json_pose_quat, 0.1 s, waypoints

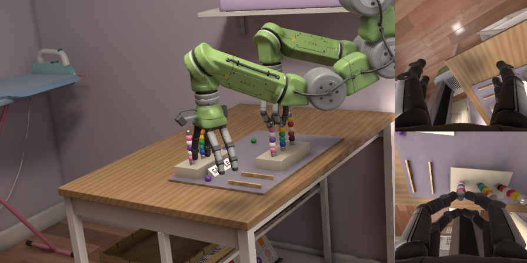R 413 57 149, 0 0 -100, 3 -100 0, 12, tips 18 -14 146, 18 14 146, -18 7 144, -18 -7 144. L 408 435 157, 0 0 -100, 84 -54 0, 126, tips 18 74 147, 18 -74 147, -18 -74 147, -18 74 147. Base. Camera -432 1773 676, 53 -80 -27, -85 -52 -11
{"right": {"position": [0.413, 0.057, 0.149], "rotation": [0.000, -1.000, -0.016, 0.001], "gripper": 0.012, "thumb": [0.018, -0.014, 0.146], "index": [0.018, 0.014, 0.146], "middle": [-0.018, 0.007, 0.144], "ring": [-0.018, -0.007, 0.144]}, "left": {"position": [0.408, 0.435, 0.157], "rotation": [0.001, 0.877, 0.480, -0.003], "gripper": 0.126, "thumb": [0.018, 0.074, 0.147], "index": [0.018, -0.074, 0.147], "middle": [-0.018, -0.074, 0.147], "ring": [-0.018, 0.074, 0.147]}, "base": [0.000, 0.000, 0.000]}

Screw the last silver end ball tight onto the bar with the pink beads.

{"right": {"position": [0.420, 0.072, 0.149], "rotation": [0.000, -0.902, 0.432, 0.002], "gripper": 0.000, "thumb": [0.018, -0.008, 0.144], "index": [0.018, 0.005, 0.142], "middle": [-0.018, 0.005, 0.143], "ring": [-0.018, -0.005, 0.143]}, "left": {"position": [0.409, 0.435, 0.157], "rotation": [0.002, 0.878, 0.478, 0.001]}}
